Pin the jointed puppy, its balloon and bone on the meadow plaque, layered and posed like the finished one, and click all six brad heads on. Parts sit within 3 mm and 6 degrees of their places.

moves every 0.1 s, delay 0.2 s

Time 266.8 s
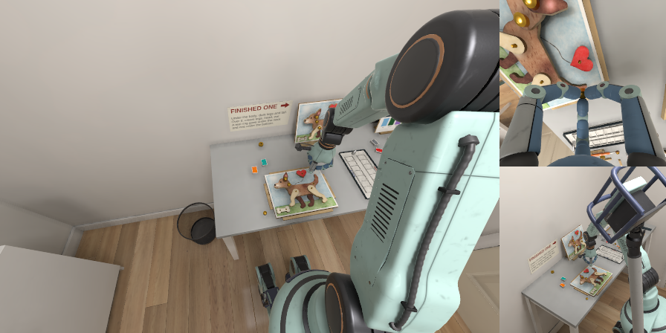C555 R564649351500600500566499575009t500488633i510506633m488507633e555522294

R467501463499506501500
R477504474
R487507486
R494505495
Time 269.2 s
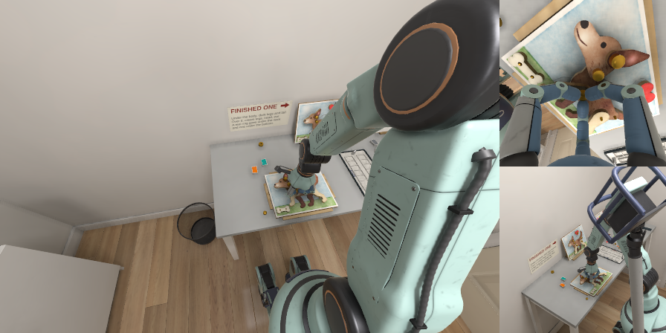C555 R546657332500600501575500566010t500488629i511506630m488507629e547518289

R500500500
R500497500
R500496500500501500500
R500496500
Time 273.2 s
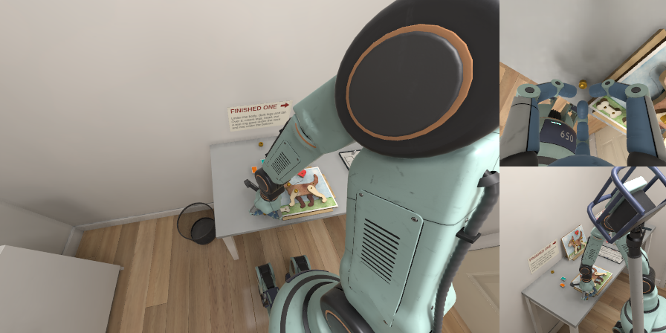C555 R514661311500600500594500535021t500481633i516509633m484509633e533517283

hold
hold
Rt500505500i495497499m504498500
hold
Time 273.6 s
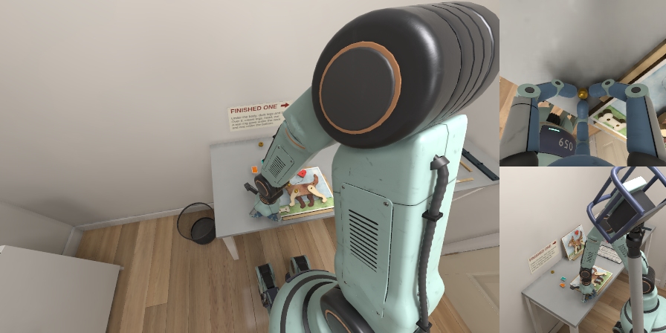C555 R514665311500600500594500535021t500481633i516509633m484509633e531520287

Rt500505500m505498500
Rt500504500i496498500m505497500
Rt500504500i496498500m504497500
Rt500499500i499500500m500499500
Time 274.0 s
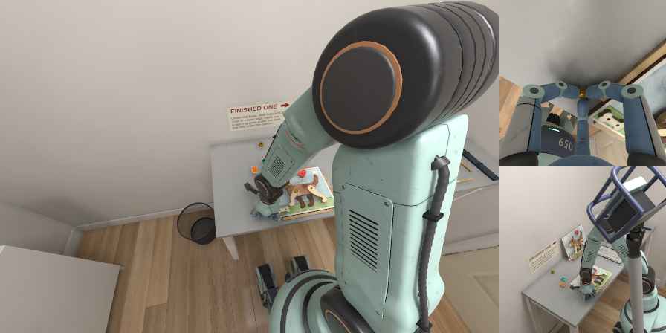C555 R514665311500600500594500535012t500486633i512507632m488507633e531520287

Rt500501498i497499497m503498497
hold
Rt500503498i497498498m504498497
Rt500503499m503499499
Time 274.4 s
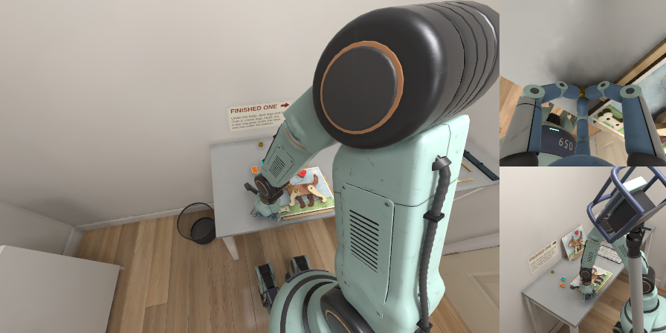C555 R514665311500600500594500535009t500487632i511506632m489506633e531520287

hold
hold
hold
R500496500
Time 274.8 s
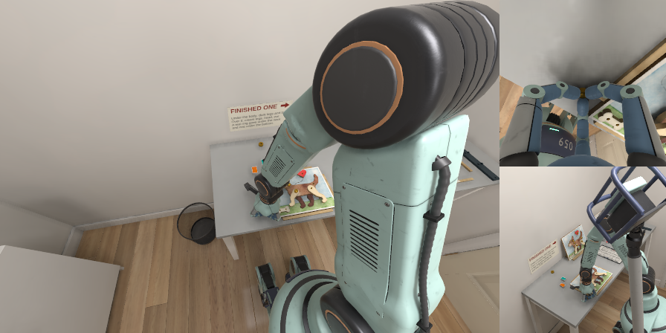C555 R514665311500600500594500535009t500487632i511506632m489507633e531520287

R500489500
R500480500
R501472500500501500500
R504472502
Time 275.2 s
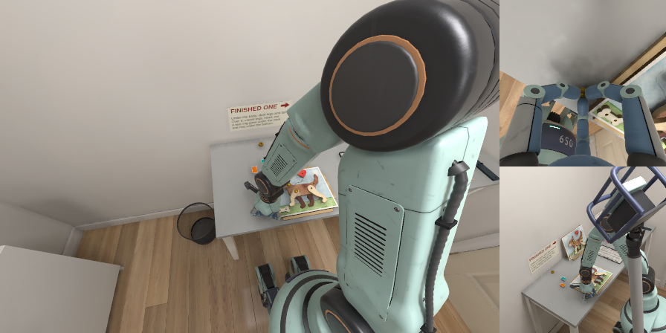C555 R514662311500600500594500535009t500487633i511506633m489507633e532518285

R509476505499502500500
R517483510499504500500
R526490515500505500500
R538496522500507499500
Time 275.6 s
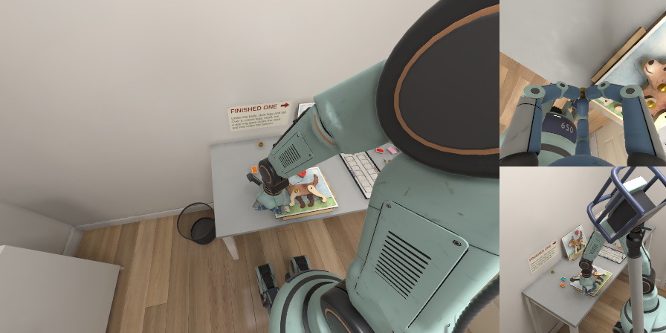C555 R517650312499600500595501533009t500487633i511506633m489507633e538512275

R547498527500510499500
R552500530500511499500
R555500531500511499500
R554500530500511499500
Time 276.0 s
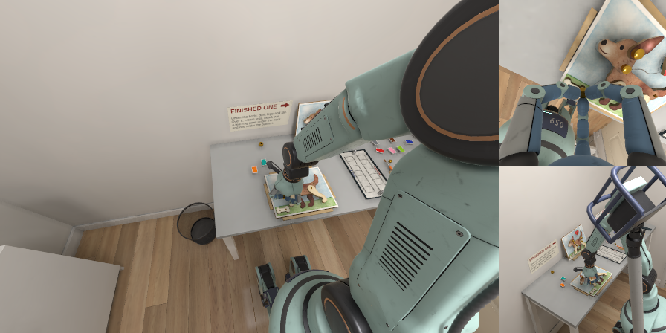C555 R534649322499600500598501521009t500487633i511506633m489507633e543512275

R554501530501511499500
R548503527501508499500
R541504523500505499500
R526509515500503499500
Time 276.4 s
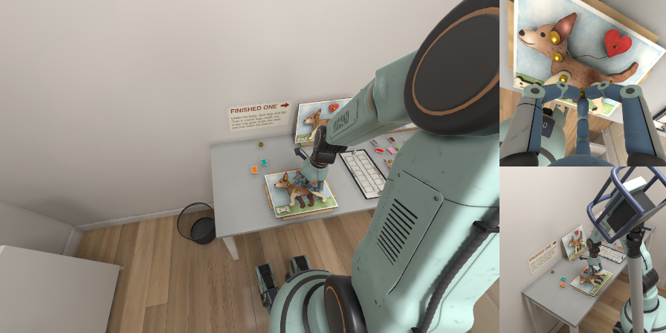C555 R558649335499600500600501505009t500487633i511506633m489507633e550515283

R512512507
R504509503
hold
hold
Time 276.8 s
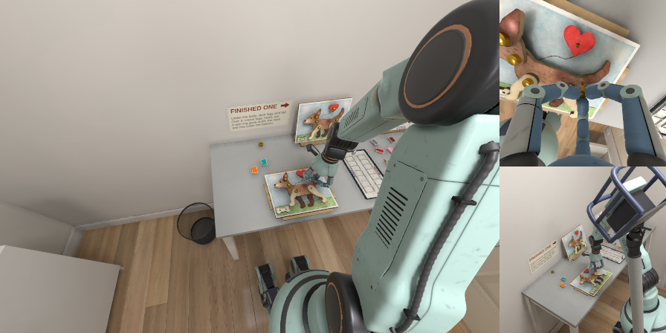C555 R567652341499600499600501501009t500487633i511506633m489507633e555519290

hold
R499505500
R499510500
R499509500
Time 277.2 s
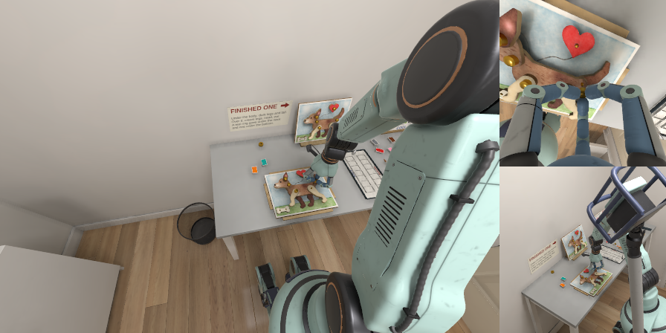C555 R567653341500600500600500501009t500487633i511506633m489507633e555520291

R500506500
R500505500
R500505500
R500506500
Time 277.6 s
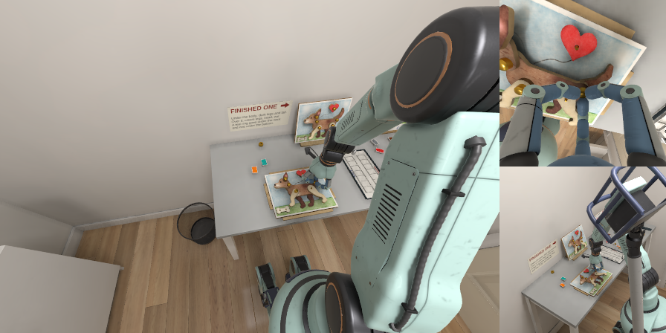C555 R567657341500600500600500501009t500487633i511506633m489507633e555521293

R500507500i497497498m503497498
R500509500
R500512500
R500515500i497498499m504498499
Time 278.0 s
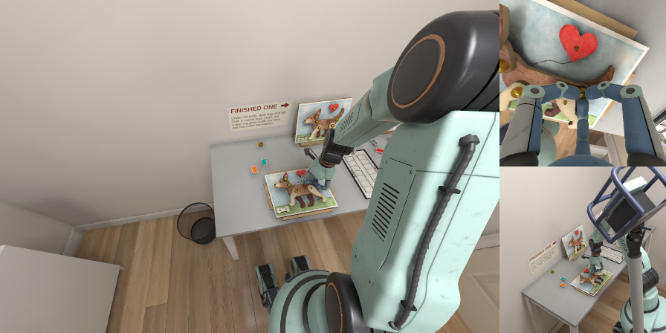C555 R567658341500600500600500501009t500487632i511506632m489507632e556522295

R500517500
hold
hold
R500509500
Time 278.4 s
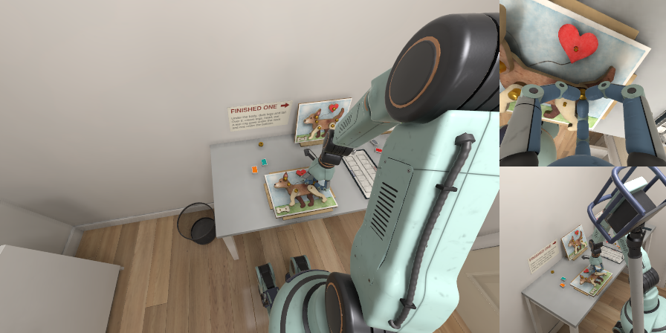C555 R567659342500600501600500501010t500487630i511507630m489507630e556523296

R500504500
R500500500
R500497500
R500497500
R500496500
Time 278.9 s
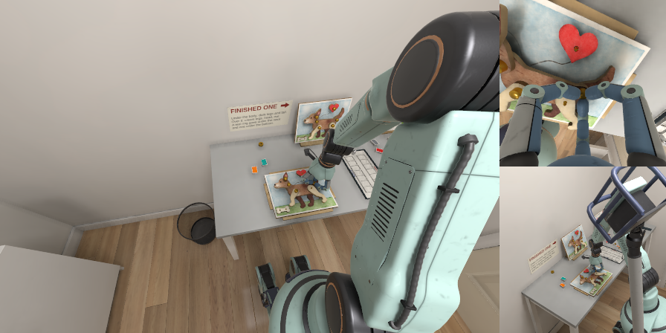C555 R567659341500600500600500501009t500487632i511506632m489507632e556522295

hold
hold
hold
R500500500
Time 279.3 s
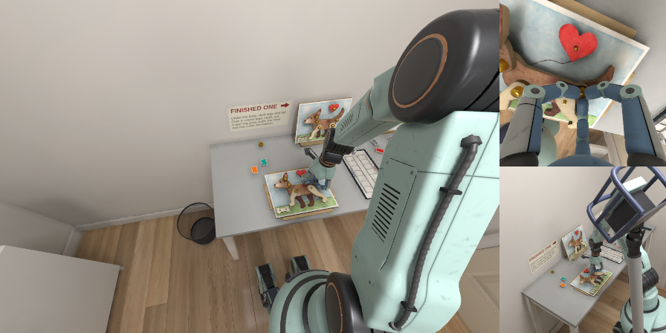C555 R567658341500600500600500501009t500487633i511506632m489506633e555522294

hold
R500501500
hold
hold
Ri498499499m503498498
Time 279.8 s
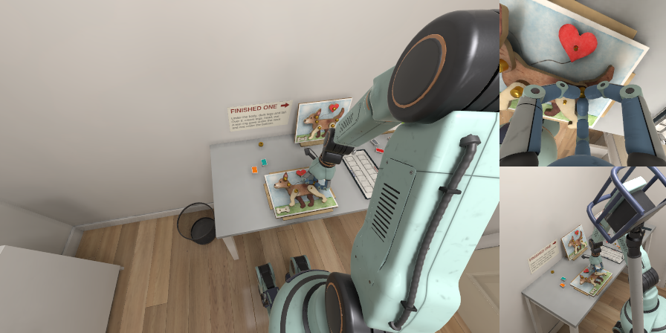C555 R567658341500600500600500501009t500487633i511506632m489506633e556522294

Rt500501499i499500499m501499499
Rt500499500i501501500m499501500
Rt500496500i503502500m497502500
Rt500494500i505503500m495503500
Ri504502500
Rt500498500
Ri501501500
hold
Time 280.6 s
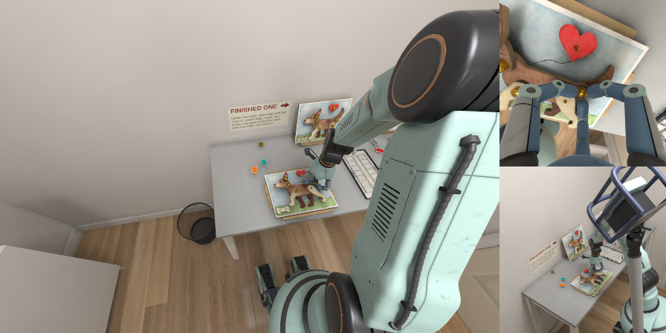C555 R567658341500600500600500501017t500483633i514508632m486508633e556522294

hold
R500499500t500500499
R500495500
R500490500
R500483500
R500478499
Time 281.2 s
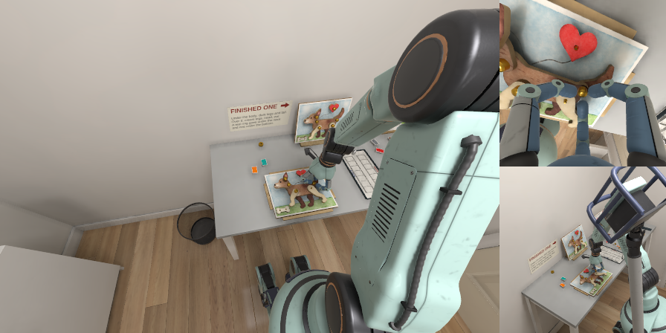C555 R567657341500600500600500501020t500482633i516509632m484509633e555522294

R500479499
R500483500
R500491501
hold
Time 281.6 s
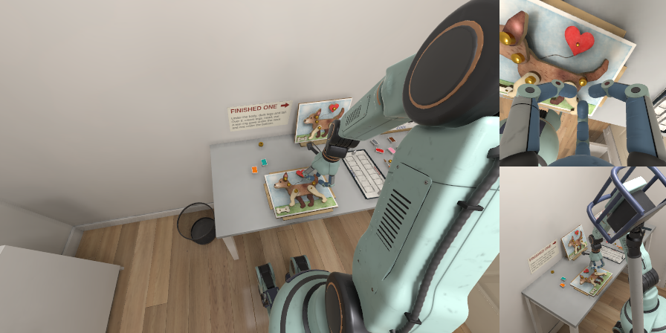C555 R567649341500600500600500501020t500482632i516509632m484509633e554518288

hold
hold
B500499500
B500496500
B500492500
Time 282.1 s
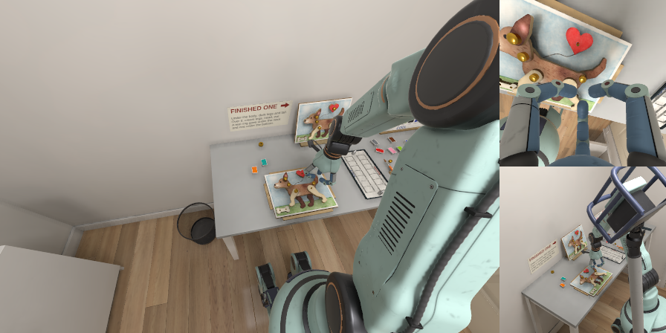C555 R567646341500600500600500501020t500482632i516509632m484509633e554517286

B500487500
B500482500
B500478500
B500476500
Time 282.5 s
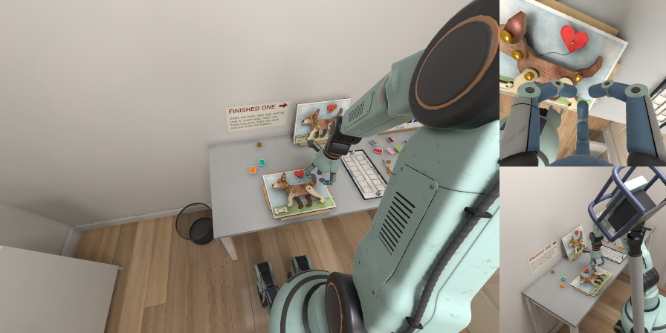C555 R567646341500600500600500501020t500482632i516509632m484509633e554517286

B500472500
B500470500
B500467500
B500465500
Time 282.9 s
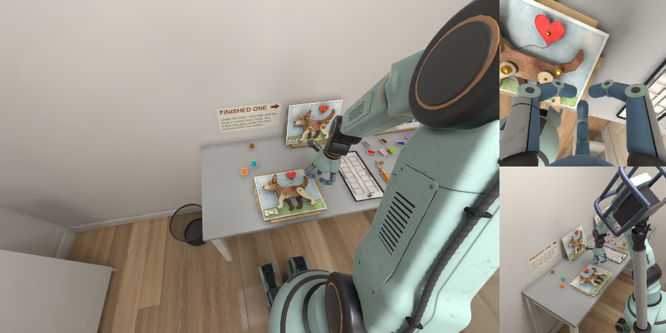C555 R567646341500600500600500501020t500482632i516509632m484509633e554517286

B500464500
B500463500
B500463501
B500463501
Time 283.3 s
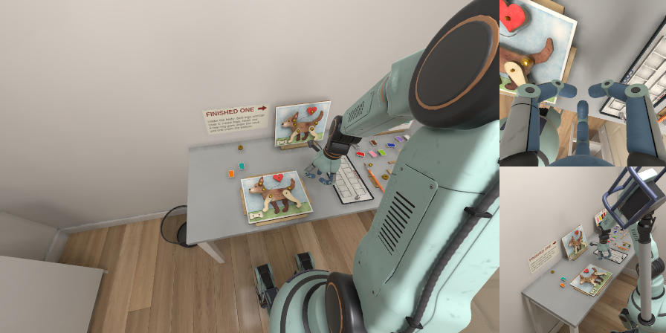C555 R567647341500600500600500501020t500482632i516509632m484509633e554517286

B500463500
B500465500
B500466500
B500469500
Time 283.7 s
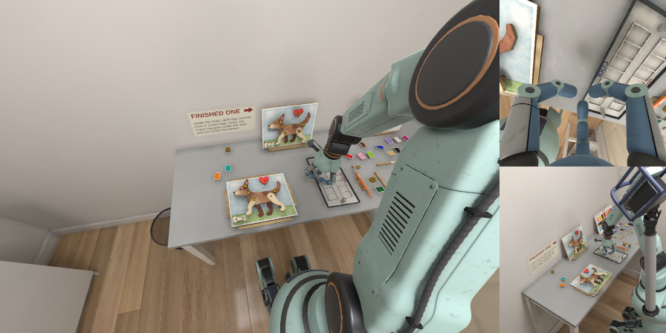C555 R567647341500600500600500501020t500482632i516509632m484509633e554517286

B500472500
B500475500
B500478500
B500482500
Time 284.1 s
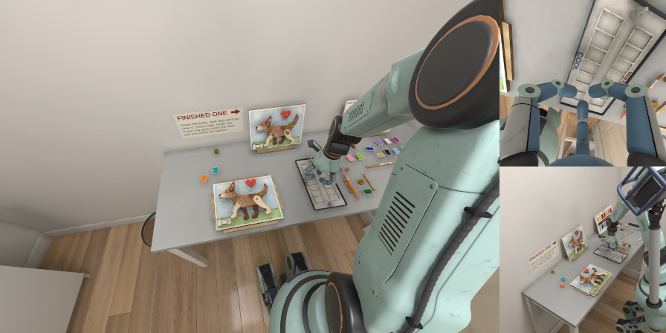C555 R567647341500600500600500501020t500482632i516509632m484509633e555517286

R499500499 B500486500
B500490500
B500495500
hold
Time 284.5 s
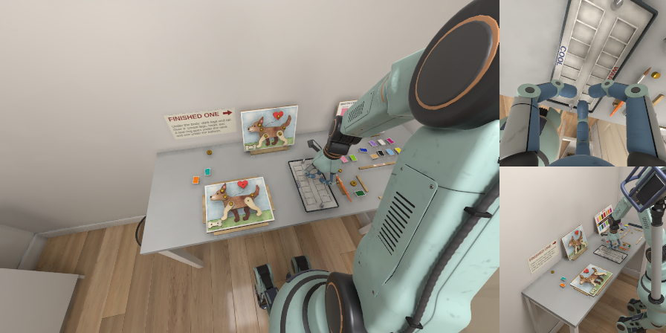C555 R567647341500600500600500501020t500482632i516509632m484509633e554517286

hold
hold
hold
R509500502
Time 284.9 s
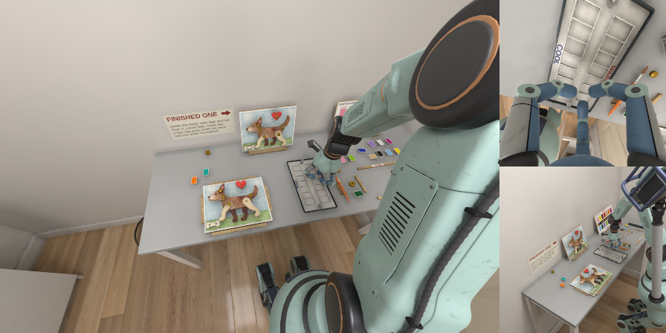C555 R567646341500600500600500501020t500482632i516509632m484509633e554517286

R519500504500501500500
R535501507500503500500
R549502510500504500500
R559502512500506500500
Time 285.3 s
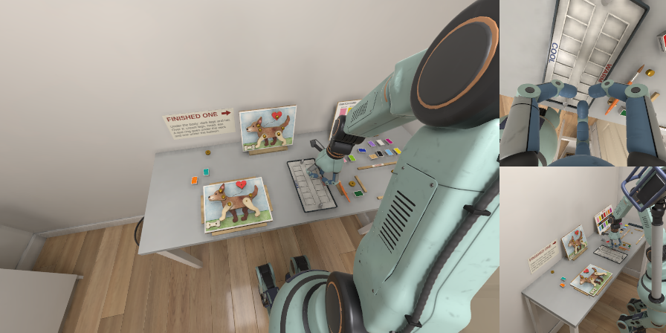C555 R571646342500600500600500501020t500482632i516509632m484509633e556517287

R563501512500508500500
R566501513500508499500
R565501513500507499500
R567501513501508499500
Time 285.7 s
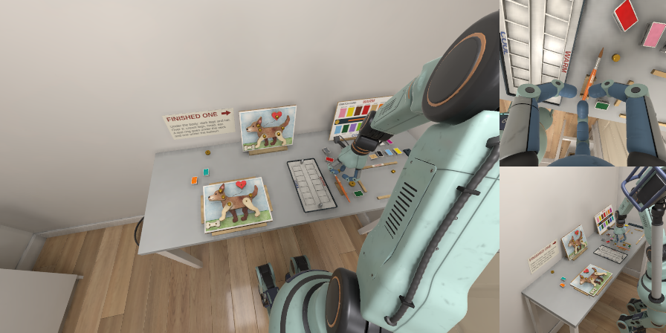C555 R595647347499600500600501492020t500482632i516509632m484509633e566522293

R565502513501508499500
R566502513500508499500
R565501513500508499500
R565501513500508499500
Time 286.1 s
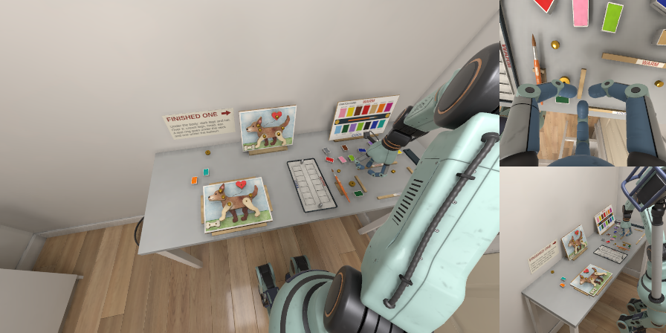C555 R621648352499600500598501481020t500482632i516509632m484509633e581531298

R564502513500507499500
R558505512501505499500
R546509509501503499500
R528515506
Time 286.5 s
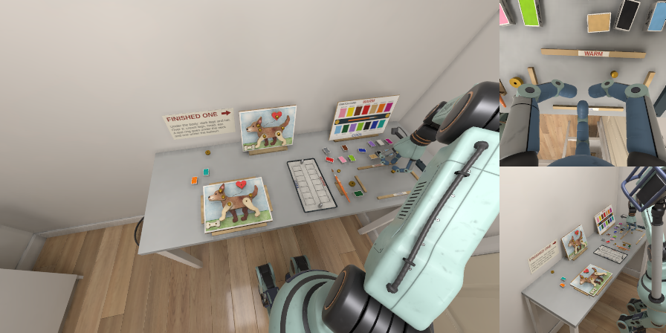C555 R653648358499600499595501469020t500482632i516509632m484509633e598546303

R512519504
R504513502
hold
hold
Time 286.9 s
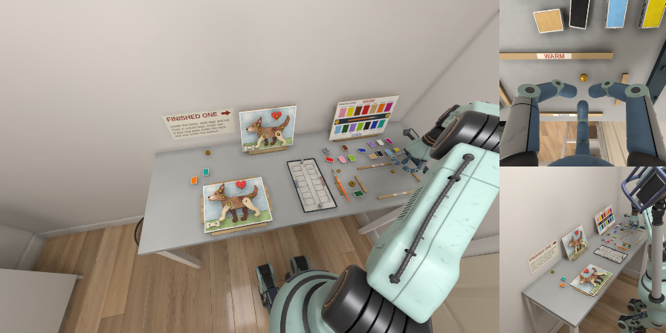C555 R666655361499600500594501466020t500482632i516509632m484509633e607560305

hold
R499513501
R499525501
R499525501
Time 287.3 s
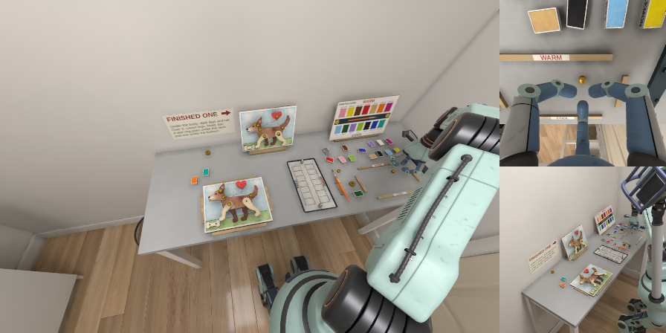C555 R666656361500600500594500466020t500482632i516509632m484509633e607560305

R499518500
R500509500
hold
hold
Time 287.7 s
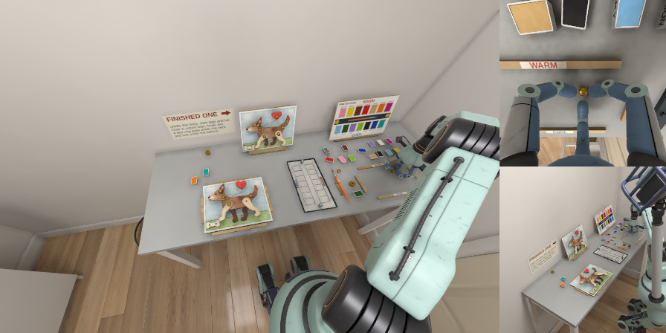C555 R666665361500600500594500466020t500482632i516509632m484509633e608565306

hold
Rt500505500i496498500m505497499
Rm505497499
Ri496498500m504497500
Rt500504500i496498500m504498500
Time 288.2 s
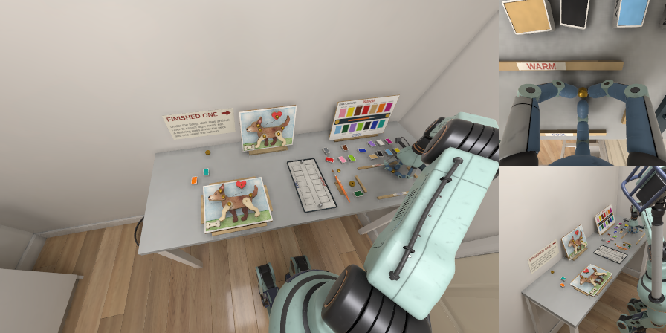C555 R666666361500600500594500466017t500484632i514508632m486508633e609565306

Rt500504500i496498500m504498500
Rt500504500i496498500m504498500
Rt500500499i498499498m502499498
Rt500501498i497498497m503498497
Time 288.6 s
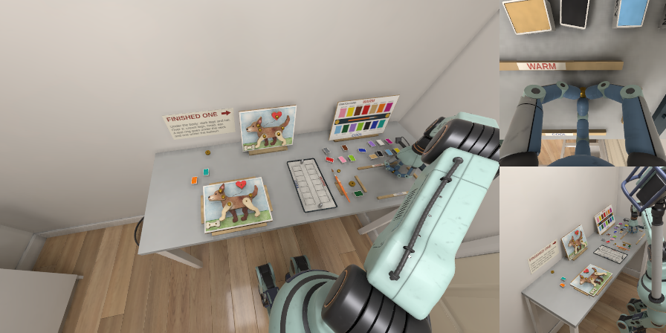C555 R666665361500600500594500466009t500488633i511507633m489506633e609565306

hold
hold
hold
R500495500
R500488500
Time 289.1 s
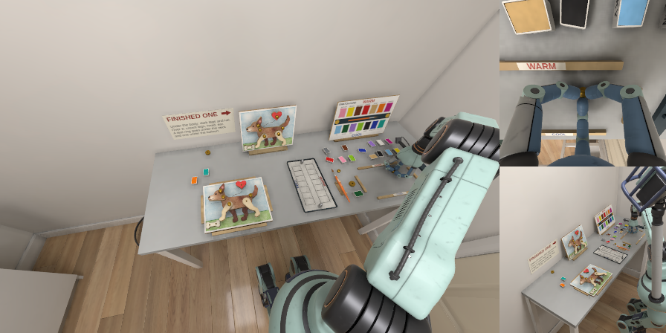C555 R666666361500600500594500466009t500487632i511506633m489506633e609565306

R500477500
R498468499
R490464497
R478469495
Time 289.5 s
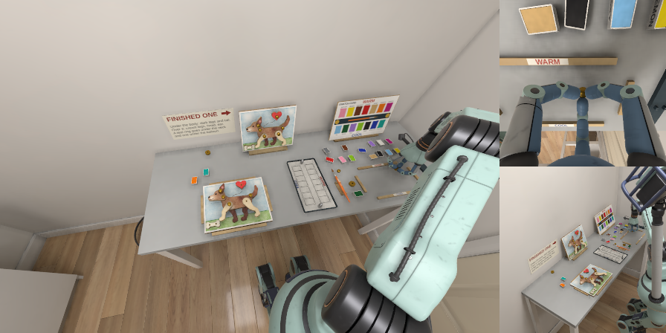C555 R666658361500600500594500466009t500487632i511506633m489506633e608562306

R460481491
R446492488
R440498485
R438500485
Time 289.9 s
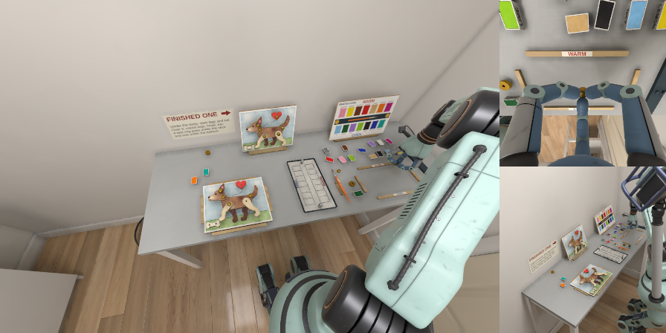C555 R656648359500600501594500466009t500487632i511506633m489506633e599548303

R436500485
R437500485
R437500485
R438500485
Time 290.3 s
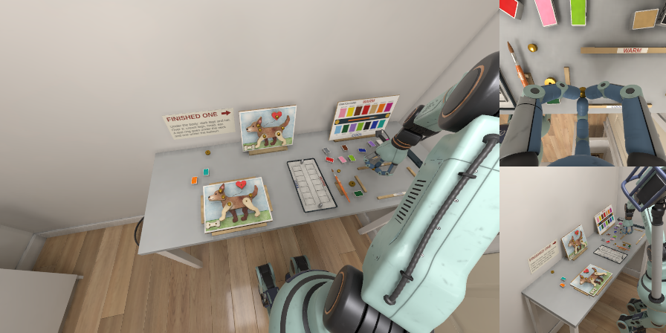C555 R630647352501600501594500466009t500487632i511506633m489506633e583532298

R437501485
R437501485
R437500485
R438500485
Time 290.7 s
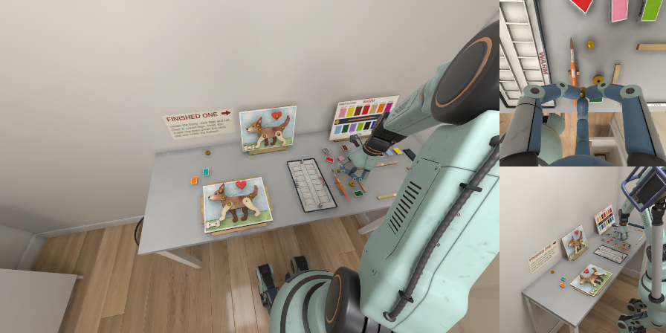C555 R599647345501600501594499466009t500487632i511506633m489506633e569523292

R438500485
R437500485
R437500486
R438500486
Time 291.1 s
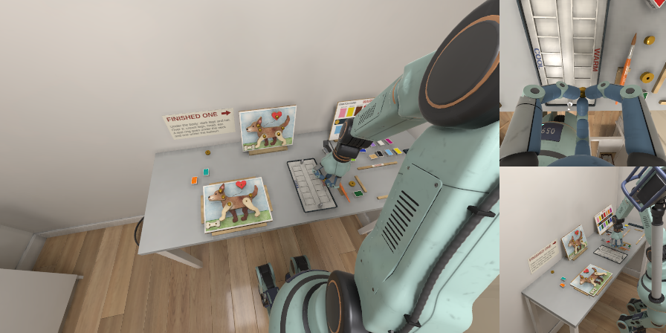C555 R571647338501600501594499466009t500487632i511506633m489506633e557517286

R439500486
R437500486
R437500486
R436501487499499501500
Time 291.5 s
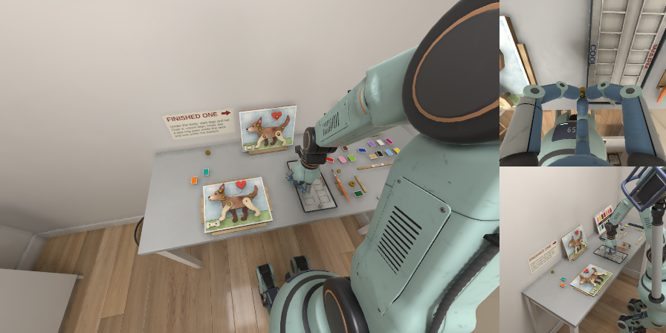C555 R544647331501600500594499466009t500487632i511506633m489506633e547514280

R438501487
R438500487
R441500487
R447501489
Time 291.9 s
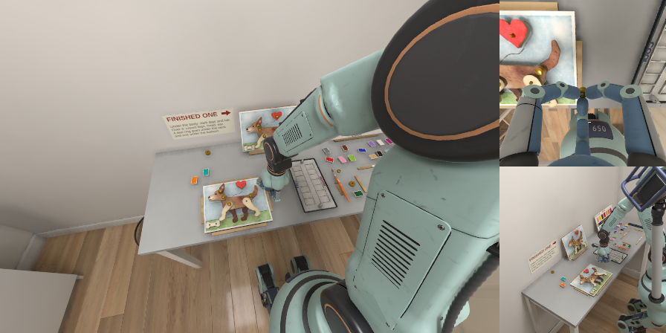C555 R517647325501600500595499467009t500487633i511506633m489506633e539514278

R464504493
R479507497
R491505500
hold
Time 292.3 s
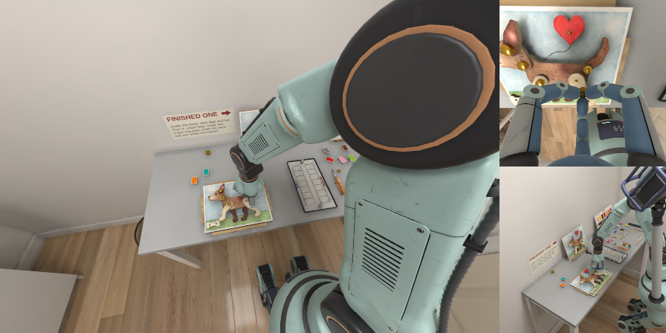C555 R499648320501600500595499467009t500487633i511506633m489506633e532516279

hold
R500500500
hold
R498500499
R498500498
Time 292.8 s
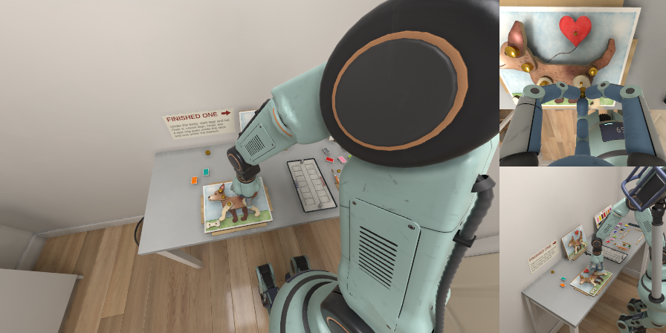C555 R496649320500600500594500467009t500487633i511506633m489506633e530516280

R498500499
hold
hold
hold
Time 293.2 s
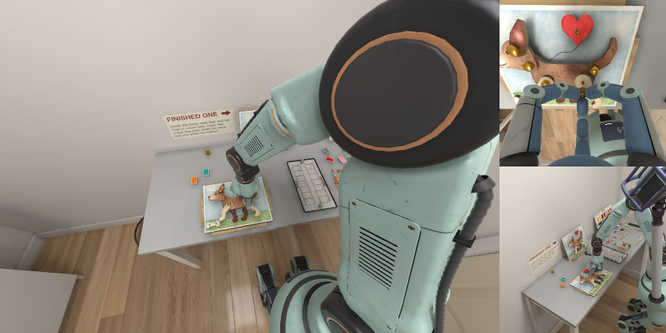C555 R495649320500600500594500467009t500487633i511506633m489506633e530516280

R501504500
R501509500
R501510500
R500509500
R500507500
